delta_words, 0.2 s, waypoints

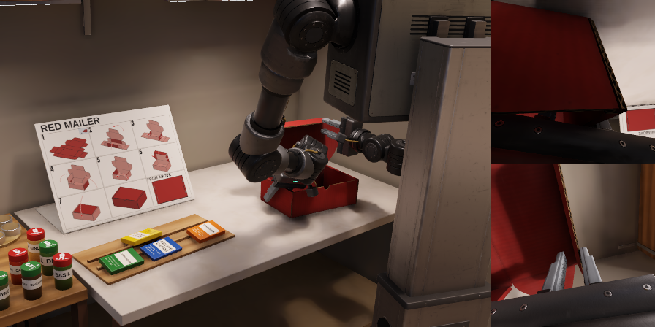R 271 510 1774, -63 -4 77, 2 -100 -4, 24. L 119 705 1662, -42 83 35, -84 -21 -50, 36. Base. Camera 741, 2 34 94, 100 -5 0

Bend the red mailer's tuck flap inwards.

R right 15 up 9 near 21 tipnear 6 tipright 4 close 1 L right 6 up 36 near 6 tipaway 5 cw 1 tipright 3
